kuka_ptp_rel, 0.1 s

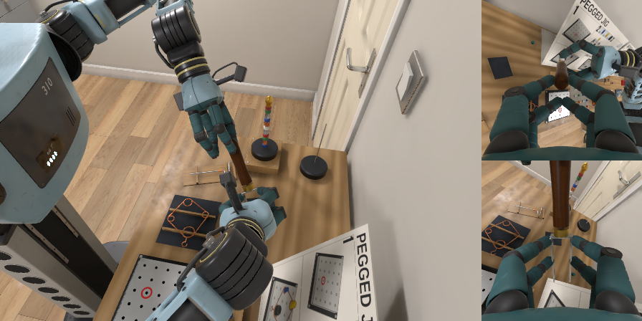R joints 49 54 -42 109 -78 66 -156, 486 -97 225, 15 78 -61, 92 11 37, 24, tips 18 -21 130, 19 20 130, -19 20 130, -19 -20 130. L joints 110 45 -95 127 -93 48 -3, 428 -22 295, 36 -62 -70, -16 -78 60, 16, tips 19 16 130, 19 -17 131, -19 -5 127, -19 8 127. Torso joints 704. Base. Camera 457 -400 699, 1 65 -76, 100 0 1

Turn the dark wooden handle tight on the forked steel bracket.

R: GRIP(9.6)
L: PTP_REL {A1 -0.33, A2 0.54, A3 -0.13, A4 -0.17, A5 0.10, A6 -0.18, A7 -12.48}
L: GRIP(1.2)
L: SET_thumb({thumb_x 0.0, thumb_y 1.0, thumb_z 1.0})
L: SET_index({index_x 0.0, index_y -2.1, index_z 1.1})
L: SET_middle({middle_x 0.0, middle_y -2.3, middle_z 0.3})
L: SET_ring({ring_x 0.0, ring_y 3.2, ring_z 1.2})
